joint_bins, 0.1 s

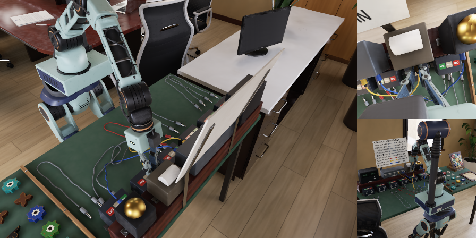R joints 7 49 -15 73 18 51 -26, 657 -171 148, 16 -1 -99, -2 -100 0, 12. Torso joints 384. Base. Camera 1016 -535 833, -43 60 -67, 79 61 3

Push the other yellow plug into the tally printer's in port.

130 126 129 131 129 126 126 42 128 128 128 128
